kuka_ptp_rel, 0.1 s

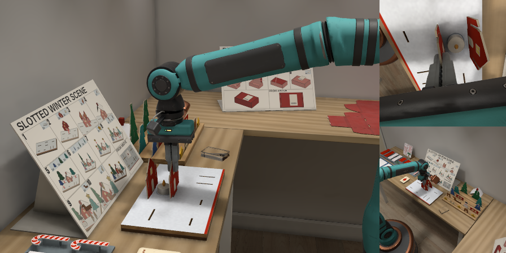R joints -8 -6 113 0 76 84, 567 69 97, -4 -1 -100, 97 25 -4, 2. Base. Camera 104 933 548, 41 -85 -33, -90 -43 0

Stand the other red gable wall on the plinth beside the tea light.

PTP_REL {A1 0.09, A2 -0.39, A3 0.52, A4 0.19, A5 -0.72, A6 -0.15}
GRIP(0.1)
